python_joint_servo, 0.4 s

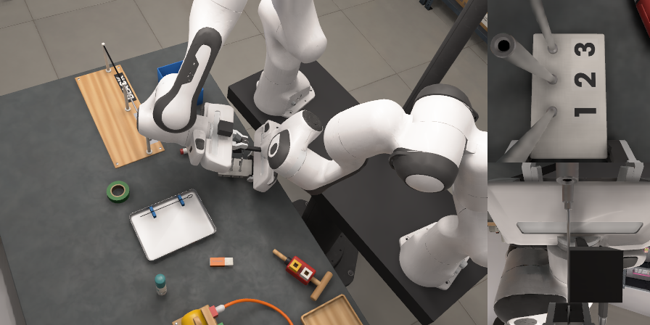R joints -3 14 11 133 44 100 25, 368 -159 164, -77 59 -22, -61 -79 0, 2. L joints 37 29 20 125 -91 16 102, 328 -145 18, 36 -28 -89, -61 -79 0, 60. Camera 881 368 1209, -38 -38 -84, -81 58 10
right.servo_j([-0.046, 0.236, 0.189, 2.320, 0.767, 1.741, 0.443])
right.gripper.move(0.002)
left.servo_j([0.654, 0.509, 0.347, 2.190, -1.586, 0.286, 1.785])
left.gripper.move(0.060)

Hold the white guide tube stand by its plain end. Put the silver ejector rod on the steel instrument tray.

right.servo_j([-0.047, 0.230, 0.188, 2.321, 0.766, 1.745, 0.446])
right.gripper.move(0.000)
left.servo_j([0.653, 0.509, 0.349, 2.190, -1.572, 0.285, 1.770])
left.gripper.move(0.050)
